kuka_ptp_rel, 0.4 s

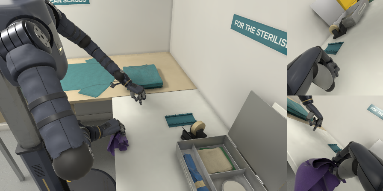R joints 22 48 -104 110 -67 -61 112, 307 -103 935, 46 21 -86, 78 37 51, 1, tips 15 34 125, 22 51 126, 4 50 126, -13 47 122, -28 49 109. L joints 33 45 -80 85 -31 0 81, 483 134 908, 22 -26 -94, -62 71 -34, 0, tips 21 -45 81, 17 -48 125, 6 -44 74, -10 -40 67, -22 -39 60. Torso joints 941. Base. Camera 236 -794 1611, 23 80 -56, 96 -28 -1

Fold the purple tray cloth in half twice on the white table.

R: PTP_REL {A1 4.16, A2 3.18, A3 -0.23, A4 2.00, A5 1.56, A6 7.62, A7 -0.70}
R: GRIP(0.0)
L: PTP_REL {A1 -0.50, A2 0.32, A3 1.44, A4 -0.98, A5 0.40, A6 0.53, A7 0.04}
